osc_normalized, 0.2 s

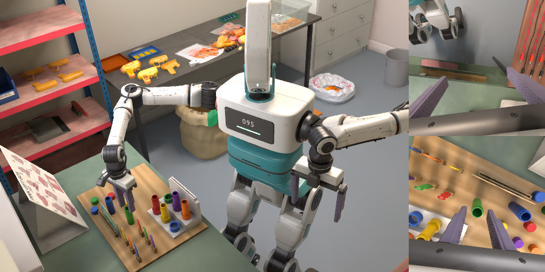R 506 -324 105, 0 0 -100, 0 -100 0, 44. L 289 333 285, 0 0 -100, 0 100 0, 128. Base. Camera 1161 690 1259, -60 -53 -60, -61 79 -9

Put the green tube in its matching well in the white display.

[0.000, 0.001, -0.091, 0.000, 0.000, 0.000, 0.32, 0.000, 0.000, 0.000, 0.000, 0.000, 0.000, -1.00, 0.000, 0.000, 0.000]
